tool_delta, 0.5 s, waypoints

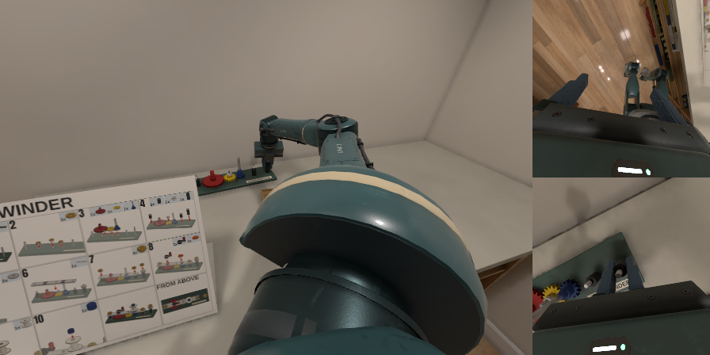R 5 446 746, -4 95 31, 99 1 10, 18. L -374 155 -242, 0 100 0, 41 0 91, 110. Base. Head -66 34. Camera 493, 0 56 83, 100 0 0

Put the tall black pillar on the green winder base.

R500500502500500500515 L500500500
